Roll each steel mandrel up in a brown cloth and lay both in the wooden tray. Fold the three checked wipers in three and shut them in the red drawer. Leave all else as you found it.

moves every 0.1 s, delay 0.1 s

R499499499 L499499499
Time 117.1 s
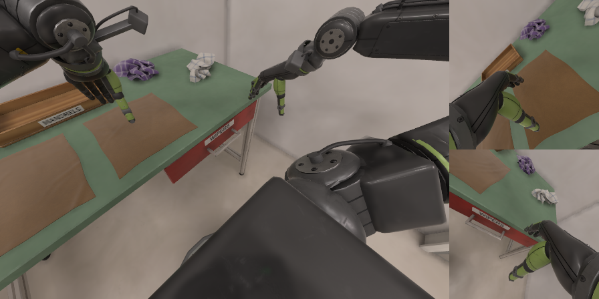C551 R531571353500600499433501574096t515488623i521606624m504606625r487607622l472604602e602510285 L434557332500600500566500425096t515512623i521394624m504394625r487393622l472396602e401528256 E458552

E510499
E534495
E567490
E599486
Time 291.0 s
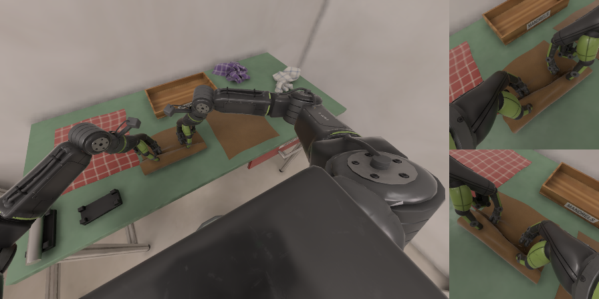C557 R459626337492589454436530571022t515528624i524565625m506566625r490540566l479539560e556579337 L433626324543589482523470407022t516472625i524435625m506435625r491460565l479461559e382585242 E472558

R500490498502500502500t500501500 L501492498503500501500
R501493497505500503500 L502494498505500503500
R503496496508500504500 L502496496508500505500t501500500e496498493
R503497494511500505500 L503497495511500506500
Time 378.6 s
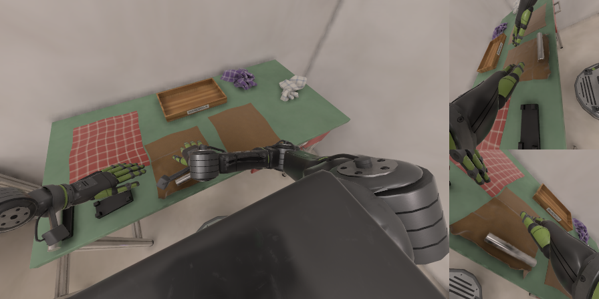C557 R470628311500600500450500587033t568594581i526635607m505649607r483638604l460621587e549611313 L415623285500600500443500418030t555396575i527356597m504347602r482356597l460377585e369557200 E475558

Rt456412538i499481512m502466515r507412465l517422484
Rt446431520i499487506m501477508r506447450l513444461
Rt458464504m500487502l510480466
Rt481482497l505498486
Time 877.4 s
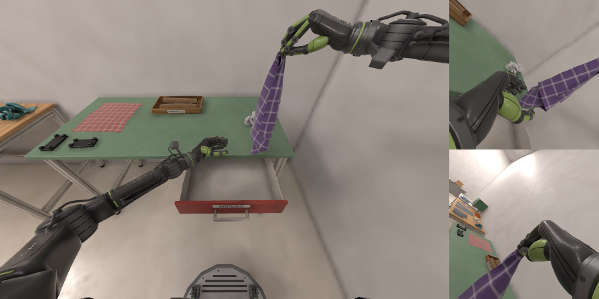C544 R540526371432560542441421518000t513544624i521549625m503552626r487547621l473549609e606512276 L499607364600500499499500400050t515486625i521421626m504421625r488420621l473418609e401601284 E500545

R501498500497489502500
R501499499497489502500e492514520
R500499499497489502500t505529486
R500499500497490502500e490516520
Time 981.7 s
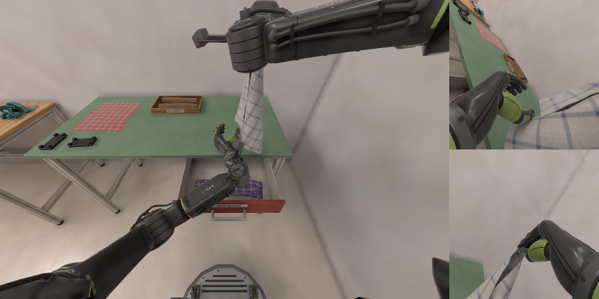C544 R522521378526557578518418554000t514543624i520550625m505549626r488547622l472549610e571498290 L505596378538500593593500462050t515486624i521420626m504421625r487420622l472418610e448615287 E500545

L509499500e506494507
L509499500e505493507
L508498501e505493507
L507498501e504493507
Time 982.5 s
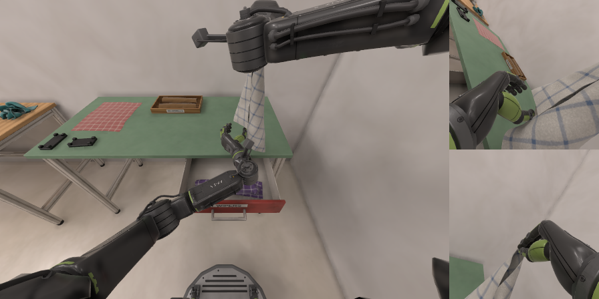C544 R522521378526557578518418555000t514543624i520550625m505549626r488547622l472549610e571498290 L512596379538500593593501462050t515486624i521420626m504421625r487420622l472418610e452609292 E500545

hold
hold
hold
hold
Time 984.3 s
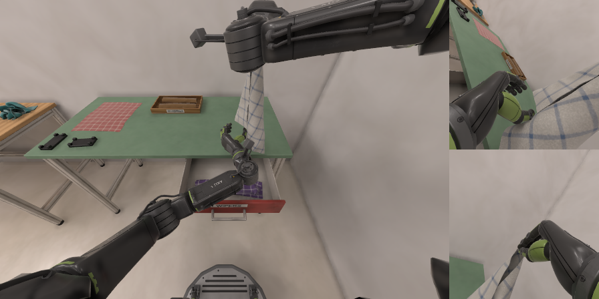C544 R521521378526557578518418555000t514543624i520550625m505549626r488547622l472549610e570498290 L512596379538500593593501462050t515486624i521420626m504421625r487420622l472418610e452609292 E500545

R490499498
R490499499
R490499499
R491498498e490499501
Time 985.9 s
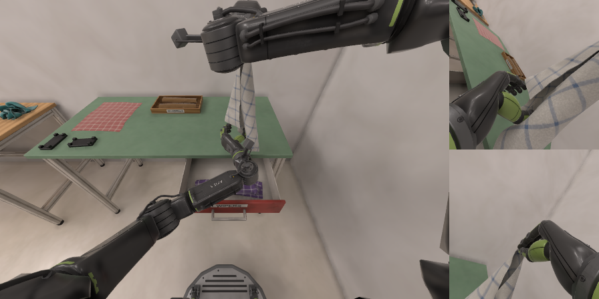C544 R512521378526557578518418554000t514543624i520550625m505549626r488547622l472549610e563498292 L512596379538500593593501462050t515486624i521420626m504421625r487420622l472418610e452609292 E500545

hold
hold
hold
L499498495t500505500i500495500m500495500r500495500l501495500e497499502
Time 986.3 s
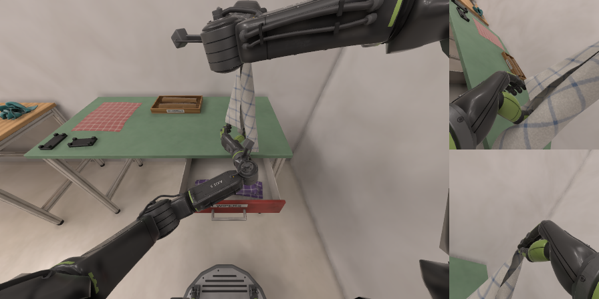C544 R512521378526557578518418554000t514543624i520550625m505549626r488547622l472549610e563498292 L512596379538500593593501462050t515486624i521420626m504421625r487420622l472418610e452609292 E500545

L498498491e494499502
L497498489e494501500
L497498488
L498498489
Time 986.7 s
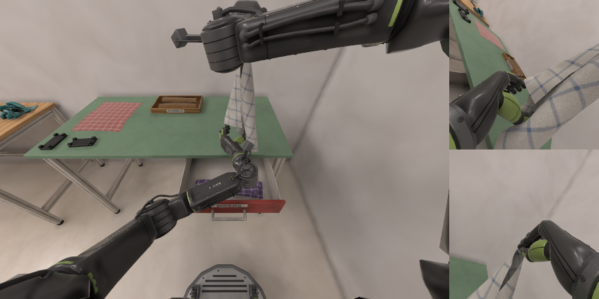C544 R512521378526557578518418554000t514543624i520550625m505549626r488547622l472549610e563498292 L512595377538500593593501462059t515490624i521416626m504416625r487416622l473413610e450609292 E500545

L499497491
L499496494
L499495496
L499494498
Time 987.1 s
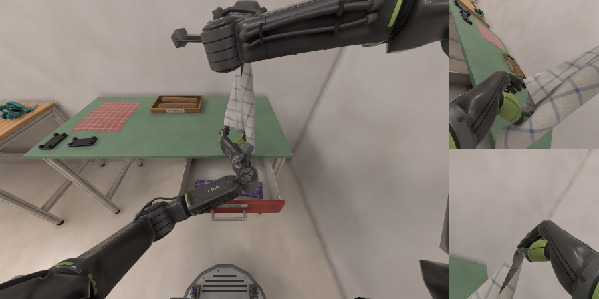C544 R512521378526557578518418554000t514543624i520550625m505549626r488547622l472549610e563498292 L511594373538500592592501462059t515490624i521416626m504416625r487416622l473413610e449611291 E500545

L500492498
L500489498
L500487498
L500487499
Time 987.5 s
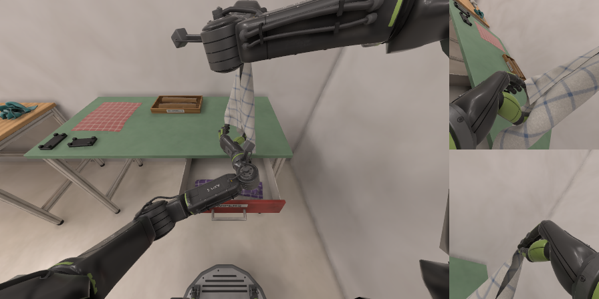C544 R512521378526557578518418554000t514543624i520550625m505549626r488547622l472549610e563498292 L511591373538500593593500462059t515490624i521416626m504416625r487416622l473413610e449610291 E500545

L500487499
L500487499e500495505
L500489499e500495505
L499493499e500497503
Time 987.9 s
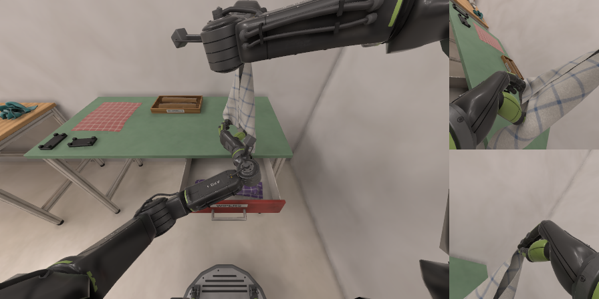C544 R512521378526557578518418554000t514543624i520550625m505549626r488547622l472549610e563498292 L511586373538500592592501462059t515490624i521416626m504416625r487416622l473413610e450609293 E500545

hold
hold
hold
hold
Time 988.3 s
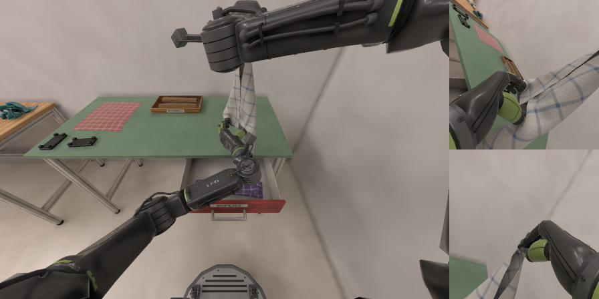C544 R512521378526557578518418554000t514543624i520550625m505549626r488547622l472549610e563498292 L511585373538500593593500462059t515490624i521416626m504416625r487416622l473413610e450608293 E500545

hold
hold
hold
hold
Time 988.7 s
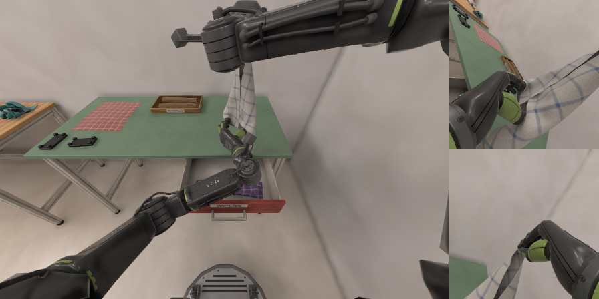C544 R512521378526557578518418554000t514543624i520550625m505549626r488547622l472549610e563498292 L511585373538500593593501462059t515490624i521416626m504416625r487416622l473413610e450608293 E500545

hold
R497498498 L498499498500498499500e500497502
R495498498 L496499498500496499500e500495504
R494499499 L494499498500495500500e500495505
R493500499 L494499498500495500500e500495505
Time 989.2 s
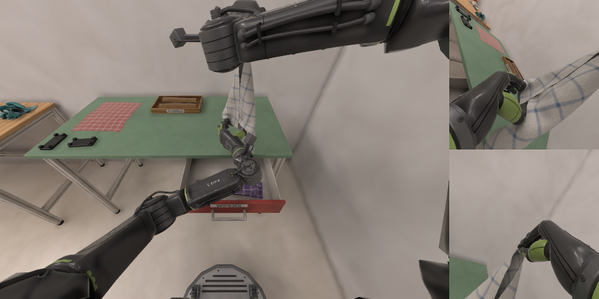C544 R511521378526557578518418554000t514543624i520550625m505549626r488547622l472549610e562498292 L510585372535500594594500465059t515490624i521416626m504416625r487416622l473413610e450607294 E500545

R493499499 L493498498500495500500e501494505
R492498498 L493498497500494500500e502494505
R492499498 L493499497500493500500e503494505
R492499498 L493499497500493500500e503494505
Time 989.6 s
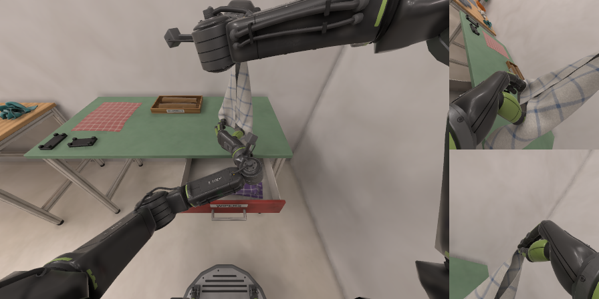C544 R508521378526557578518418554000t514543624i520550625m505549626r488547622l472549610e559498292 L507585372528500596596500472059t515490624i521416626m504416625r487416622l473413610e450605296 E500545

R492499499 L492499498500493500500e503494504
R491499499 L492499498500493500500e503494504
R492499499 L493499498500493500500e504493505
R492499498 L493499498500492500500e505493505
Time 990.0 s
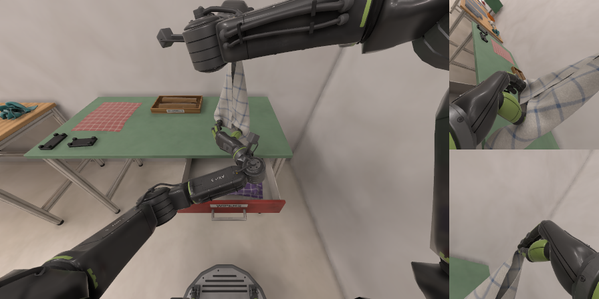C544 R505521378526557578518418554000t514543624i520550625m505549626r488547622l472549610e556499293 L504585371519500598598500481059t515490624i521416626m504416625r487416622l473413610e451602298 E500545

R492499498 L493499498500492500500e505493504
R492499499 L493499498500493500500e505493504
R492499499 L494499498500493500500e505493504
R492499498 L494499499500493500500e505494504
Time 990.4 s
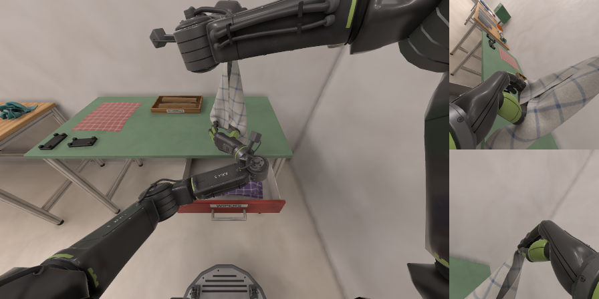C544 R501521378526557578518418554000t514543624i520550625m505549626r488547622l472549610e553499294 L500585371506500600600500494059t515490624i521416626m504416625r487416622l473413610e453599300 E500545

R493498498 L494498499501494500500e505495503
R493498498 L494499498500494500500
R494498499 L495499498500494500500
R495499499 L496499499500495500500
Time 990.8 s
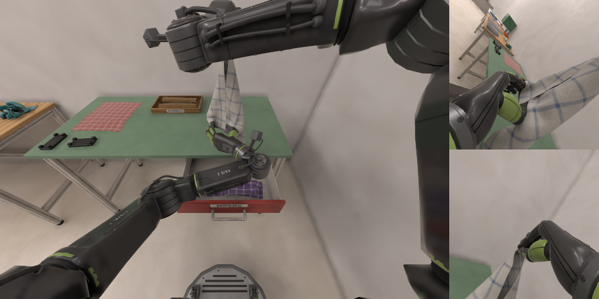C544 R498521378526557578518418554000t514543624i520550625m505549626r488547622l472549610e550499294 L498585371496500600600500504059t515490624i521416626m504416625r487416622l473413610e455597301 E500545

L498499499e504503497
hold
hold
hold
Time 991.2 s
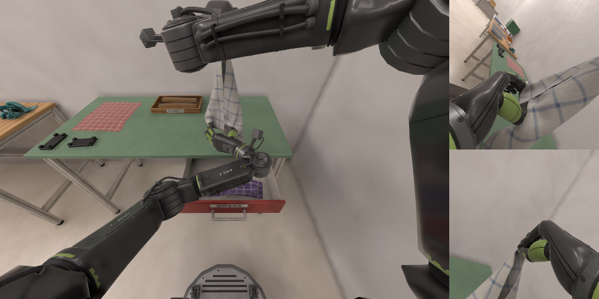C544 R497521378526557578518418554000t514543624i520550625m505549626r488547622l472549610e549500294 L496586371492500600600500508059t515490624i521416626m504416625r487416622l473413610e457598300 E500545

hold
hold
hold
hold
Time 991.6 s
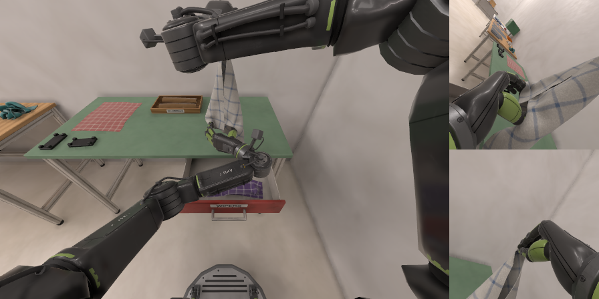C544 R497521378526557578518418554000t514543624i520550625m505549626r488547622l472549610e549500294 L496586371492500600600500508059t515490624i521416626m504416625r487416622l473413610e457598300 E500545

hold
hold
R499496498
R499493498
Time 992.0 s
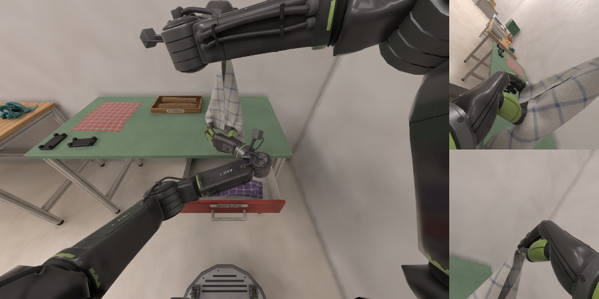C544 R497521378526557578518418554000t514543624i520550625m505549626r488547622l472549610e549500294 L496586371492500600600500508059t515490624i521416626m504416625r487416622l473413610e457598300 E500545

R500491498
R500491499
R500490499
R500490499
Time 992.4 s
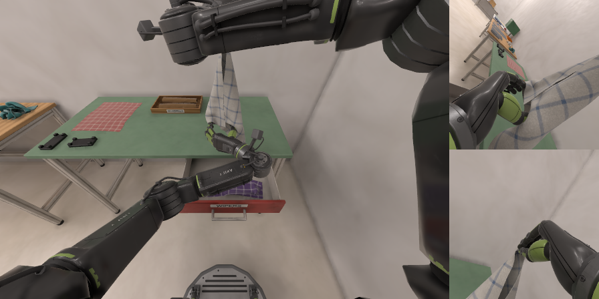C544 R497518378526557578518418554000t514543624i520550625m505549626r488547622l472549610e549499294 L496586371492500600600500508059t515490624i521416626m504416625r487416622l473413610e457598300 E500545

R500489498
R500489498
R500490498
R500491499e498497497
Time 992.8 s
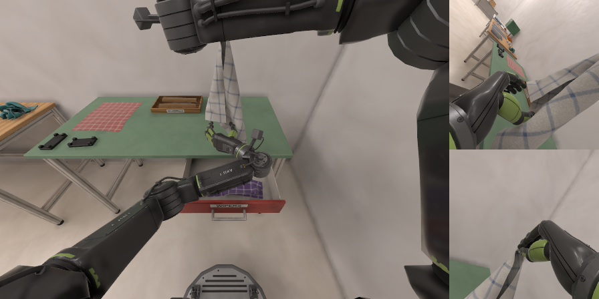C544 R497514378526557578518418554000t514543624i520550625m505549626r488547622l472549610e549498293 L496586371492500600600500508059t515490624i521416626m504416625r487416622l473413610e457598300 E500545

R500491499
R499492498
hold
hold
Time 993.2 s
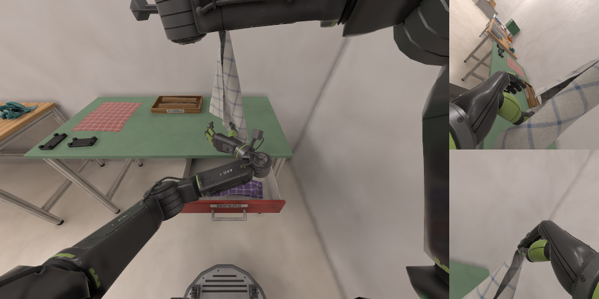C544 R497510378526557578518418554000t514543624i520550625m505549626r488547622l472549610e549497291 L496586371492500600600500508059t515490624i521416626m504416625r487416622l473413610e457598300 E500545

hold
hold
hold
hold
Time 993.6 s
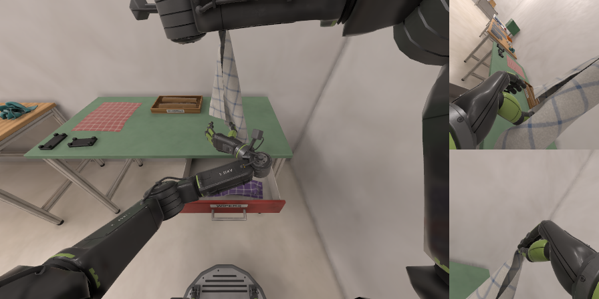C544 R497510378526557578518418554000t514543624i520550625m505549626r488547622l472549610e549497291 L496586371492500600600500508059t515490624i521416626m504416625r487416622l473413610e457598300 E500545

hold
hold
hold
hold
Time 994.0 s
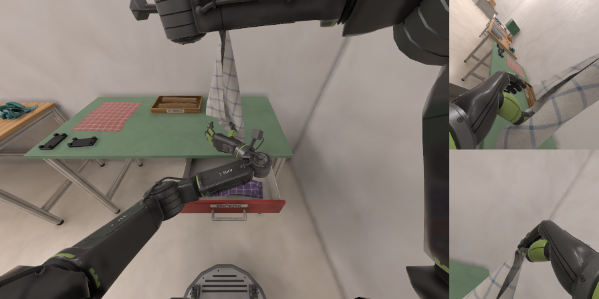C544 R497510378526557578518418554000t514543624i520550625m505549626r488547622l472549610e549497291 L496586371492500600600500508059t515490624i521416626m504416625r487416622l473413610e457598300 E500545

hold
hold
R500501498
R500504498
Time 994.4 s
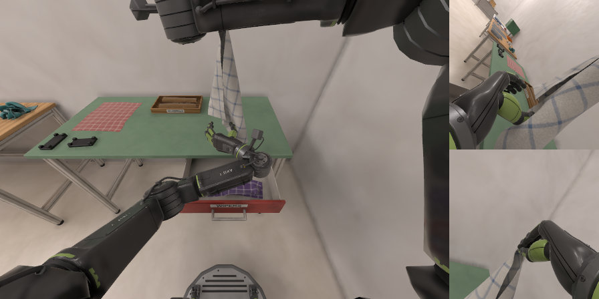C544 R497510378526557578518418554000t514543624i520550625m505549626r488547622l472549610e549497291 L496586371492500600600500508059t515490624i521416626m504416625r487416622l473413610e457598300 E500545

R500506498
R500507498
R500508497
R500508497
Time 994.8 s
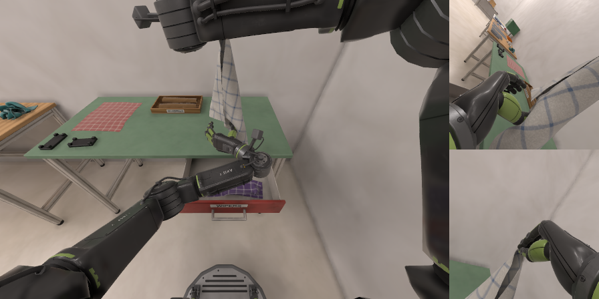C544 R497513378526557578518418554000t514543624i520550625m505549626r488547622l472549610e549498292 L496586371492500600600500508059t515490624i521416626m504416625r487416622l473413610e457598300 E500545

R500508498
R500508498
R500508498
R500507498
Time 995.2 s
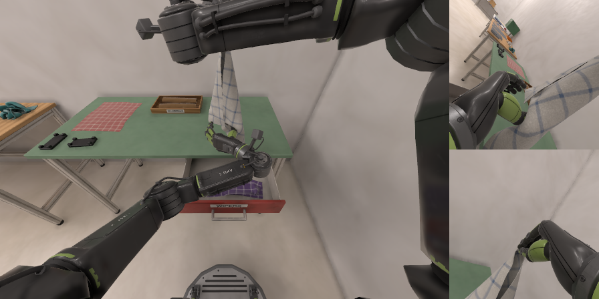C544 R497518377526557578518418554000t514543624i520550625m505549626r488547622l472549610e549499293 L496586371492500600600500508059t515490624i521416626m504416625r487416622l473413610e457598300 E500545

R499506497
R499505497
Re498500499
R500500499
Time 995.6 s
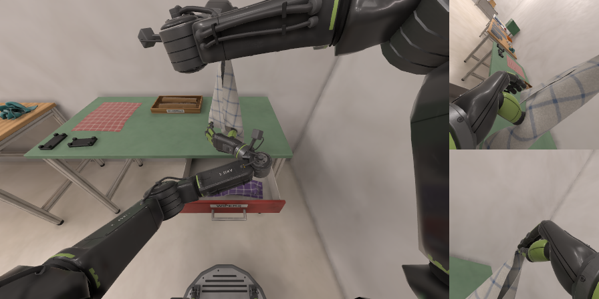C544 R497521377526557578518418554000t514543624i520550625m505549626r488547622l472549610e549500294 L496586371492500600600500508059t515490624i521416626m504416625r487416622l473413610e457598300 E500545

hold
hold
hold
hold
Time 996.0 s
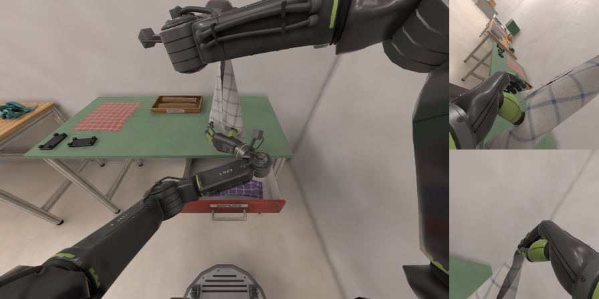C544 R497521377526557578518418554000t514543624i520550625m505549626r488547622l472549610e549499294 L496585371492500600600500508059t515490624i521416626m504416625r487416622l473413610e457598300 E500545

hold
hold
hold
hold
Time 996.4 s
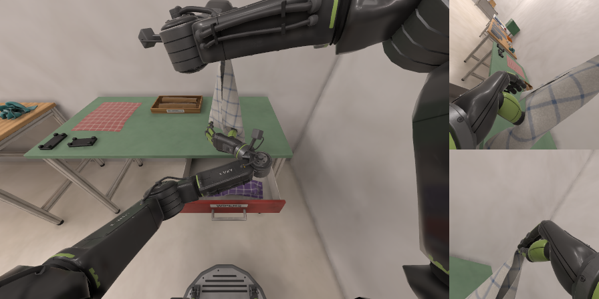C544 R497521377526557578518418554000t514543624i520550625m505549626r488547622l472549610e549499294 L496585371492500600600500508059t515490624i521416626m504416625r487416622l473413610e457598300 E500545

hold
hold
hold
hold
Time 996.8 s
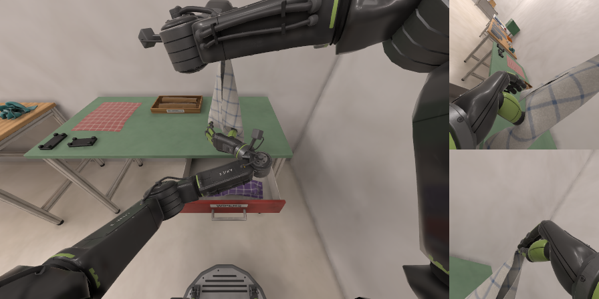C544 R497521377526557578518418554000t514543624i520550625m505549626r488547622l472549610e549499294 L496585371492500600600500508059t515490624i521416626m504416625r487416622l473413610e457598300 E500545

hold
hold
hold
hold
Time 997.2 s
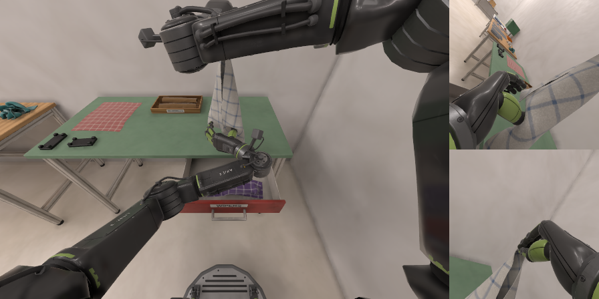C544 R497521377526557578518418554000t514543624i520550625m505549626r488547622l472549610e549499294 L496585371492500600600500508059t515490624i521416626m504416625r487416622l473413610e457598300 E500545

hold
hold
hold
hold
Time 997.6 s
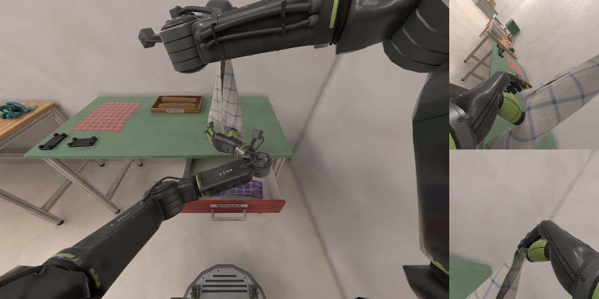C544 R497521377526557578518418554000t514543624i520550625m505549626r488547622l472549610e549499294 L496585371492500600600500508059t515490624i521416626m504416625r487416622l473413610e457598300 E500545

hold
hold
hold
hold
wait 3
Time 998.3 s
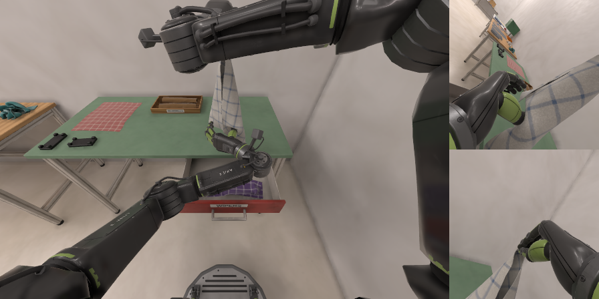C544 R497521377526557578518418554000t514543624i520550625m505549626r488547622l472549610e549499294 L496585371492500600600500508059t515490624i521416626m504416625r487416622l473413610e457598300 E500545

hold
hold
hold
hold
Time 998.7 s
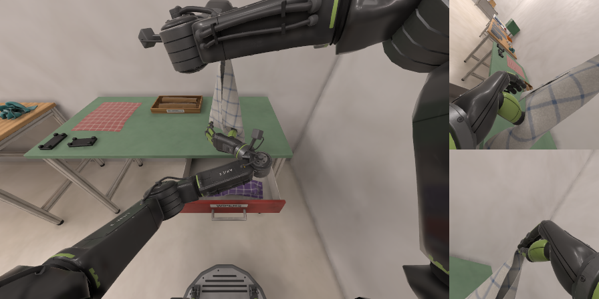C544 R497521377526557578518418554000t514543624i520550625m505549626r488547622l472549610e549499294 L496585371492500600600500508059t515490624i521416626m504416625r487416622l473413610e457598300 E500545

hold
Lt500496500i500501500m500502500r500502500l500501500
Lt500494500i500504500m500505500r500505500l500503500
Lt500494500
Lt500495500i500504500m500505500r500505500l500503499
Lt500496500i500505500m500505500r500505500l500503499
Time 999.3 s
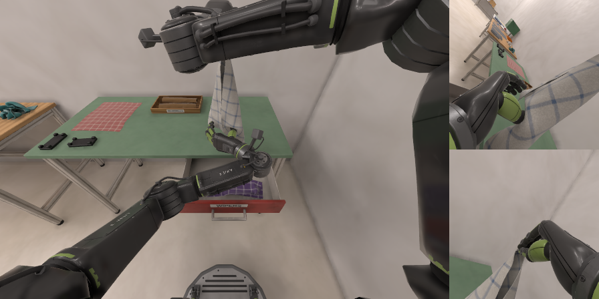C544 R497521377526557578518418554000t514543624i520550625m505549626r488547622l472549610e549499294 L496585371492500600600500508051t515485624i521419626m504420625r487420622l473416610e457598300 E500545

Lt500497500i500505500m500505500r500505500l499503500
Lt500497500i500506500m500505500r500505500l499505500
Lt500496500i500506500m500505500r500506500l500506500
Lt500496500i500506500m500505500r500506500
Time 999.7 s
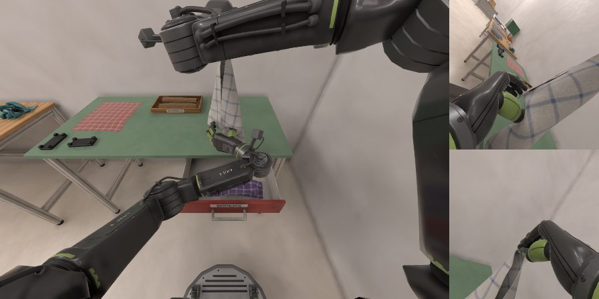C544 R497521377526557578518418554000t514543624i520550625m505549626r488547622l472549610e549499294 L496585371492500600600500508041t515481624i521425626m504426625r487426622l472421609e457598300 E500545

Lt500496500i500507500m500505500r500506500l500505500
Lt500496500i500507500m500505500r500506500l500505500
Lt500496500i500507499m500505500r500506500l500505500
Lt500496500i500507499m500505500r500506500l500505500
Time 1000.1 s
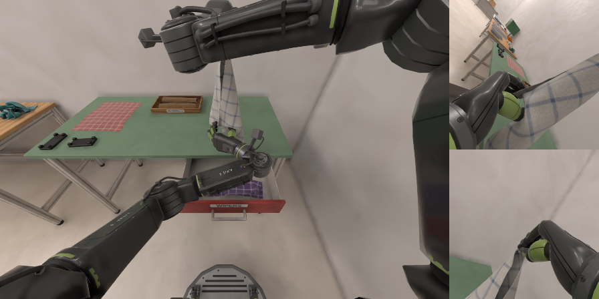C544 R497521377526557578518418554000t514543624i520550625m505549626r488547622l472549610e549499294 L496585371492500600600500508028t515477624i521433626m504433625r487433622l472428609e457598300 E500545

Lt500495500i500506500m500505500r500506500l500505500
Lt500495500m500505500r500506500l500505500
Lt500495500i500505500m500505500r500506500l500505500
Lt500495500i500506500m500505500r500506500l500505500
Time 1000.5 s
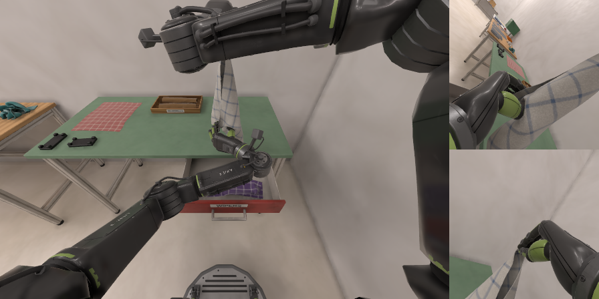C544 R497521377526557578518418554000t514543624i520550625m505549626r488547622l472549610e549499294 L496585371492500600600500508017t515472625i521440625m504438625r487440622l472433609e457598300 E500545

Lt500495500i500506500m500505500r500506500l500505500
Lt500495500i500506500m500505500r500506499l500505500
Lt500495500i500506499m500505500r500506499l500505500
Lt500495500i500506498m500505500l500505500
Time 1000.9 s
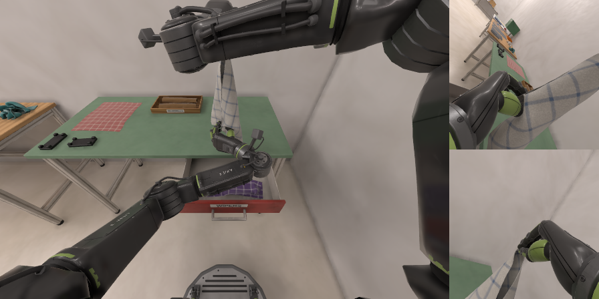C544 R497521377526557578518418554000t514543624i520550625m505549626r488547622l472549610e549499294 L496585371492500600600500508003t515465625i521447626m504445625r487449622l472441609e457598300 E500545

Lt500494500m500505500l501505500
Lm500506500l501505500
Lt501487496i499506498m500504498l500506500
Lt502475490i498513495m501507496l500504500
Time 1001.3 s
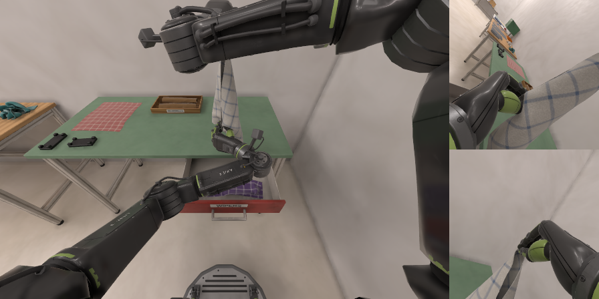C544 R497521377526557578518418554000t514543624i520550625m505549626r488547622l472549610e549499294 L496585371492500600600500508000t515464626i522449626m504449627r487453621l472447609e457598300 E500545

Lt503465484i497519492m501510494
Lt503467484
Li496520491
L500499499
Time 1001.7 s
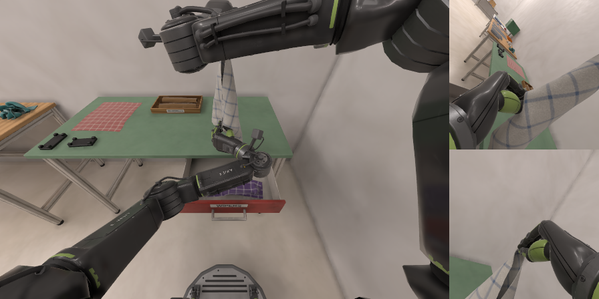C544 R497521377526557578518418554000t514543624i520550625m505549626r488547622l472549610e549499294 L496585371492500600600500508000t515462625i522449626m504451626r487453621l472451609e457598300 E500545

hold
L500499500t503466484
hold
L501499499
